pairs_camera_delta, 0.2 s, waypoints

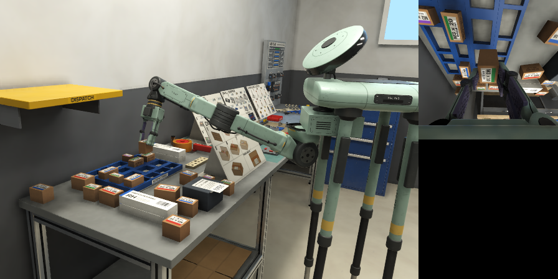R -271 4 1424, -21 97 -12, 90 15 -40, 35. Base. Camera 553, 4 -96 -26

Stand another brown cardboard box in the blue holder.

position x=+0 y=+0 z=+0 grip=-10 | base forward=+43 left=+31 turn_left=-1.7
